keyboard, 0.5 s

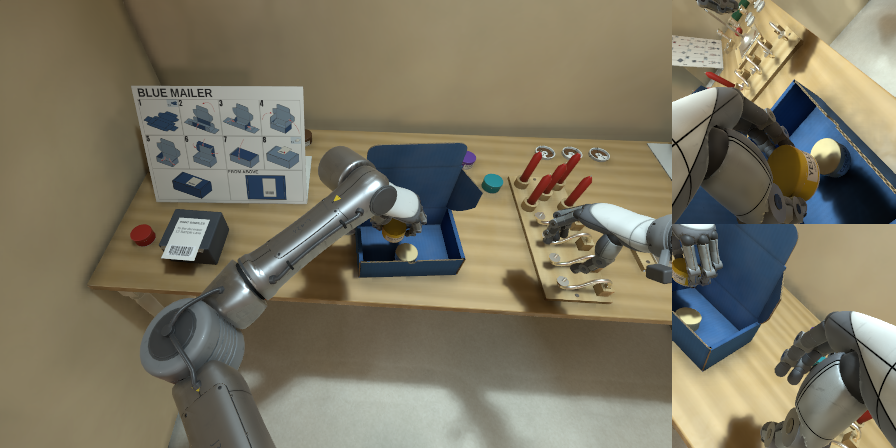R 411 547 332, -12 99 5, -33 -9 94, 48, tips 13 19 134, 25 83 135, 7 83 135, -12 83 132. L 121 624 443, 1 97 25, -100 0 6, 44, tips 13 -20 134, 26 -80 135, 7 -80 136, -11 -74 131. Base. Camera 743, -1 81 59, 100 1 0

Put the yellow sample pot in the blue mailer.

R> x1 L> d33 f4 w16 x15 thumb 0 -2 0 index 0 2 0
